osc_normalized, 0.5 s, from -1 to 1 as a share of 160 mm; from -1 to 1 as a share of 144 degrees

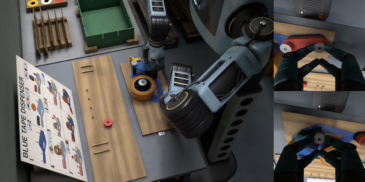R 245 -103 90, 8 1 -100, -15 99 0, 18, tips 18 -17 130, 19 17 131, -19 6 127, -19 -6 127. L 239 119 65, 9 1 -100, -16 99 0, 18, tips 18 17 130, 19 -17 130, -19 -5 127, -19 6 127. Base. Camera 524 728 1063, -15 -59 -79, -97 26 -1

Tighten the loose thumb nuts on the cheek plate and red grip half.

[0.002, 0.003, 0.000, 0.001, 0.000, 0.009, 0.59, -0.001, -0.114, 0.038, 0.000, 0.169, 0.068, 0.000, 0.084, 0.037, 0.000, -0.089, 0.037, -0.001, 0.004, 0.000, -0.001, -0.003, 0.010, 0.59, 0.000, 0.120, 0.038, 0.000, -0.169, 0.069, 0.000, -0.090, 0.040, 0.000, 0.089, 0.041, 0.000, 0.000, 0.000]
